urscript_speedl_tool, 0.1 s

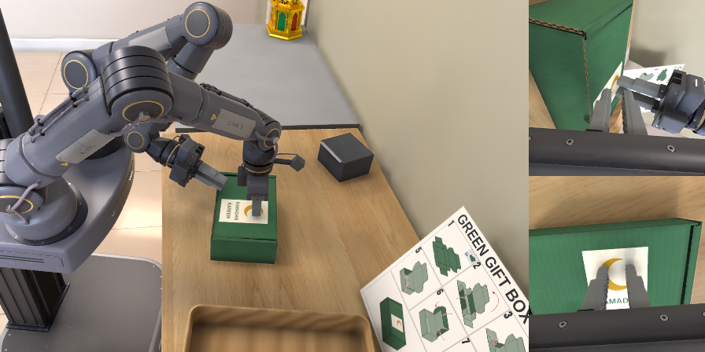R 46 750 756, 4 100 0, 0 0 -100, 20. L -45 737 819, 89 29 -34, 31 -95 0, 12. Base. Camera 842, 6 65 76, 100 -9 0

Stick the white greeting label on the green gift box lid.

speedl(in_tool([-0.048, 0.002, 0.061, 0.00, 0.00, 0.00]), a=5) # right
rq_move(209) # right
speedl(in_tool([0.226, 0.030, -0.014, 0.00, 0.00, 0.00]), a=5) # left
rq_move(162) # left
set_base([0.000, 0.000, 0.00])
